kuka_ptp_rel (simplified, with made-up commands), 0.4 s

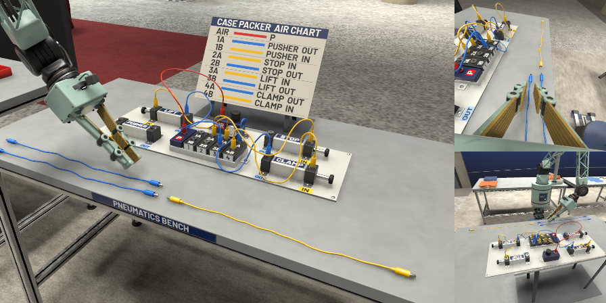R joints -6 52 105 -64 52 -30, 791 -157 68, 1 -71 -70, -100 -1 0, 21. Torso joints 168. Camera 128 -725 567, 80 34 -49, 41 -91 3

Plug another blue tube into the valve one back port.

PTP_REL {A1 1.77, A2 0.71, A3 0.23, A4 -2.11, A5 -1.01, A6 0.75}
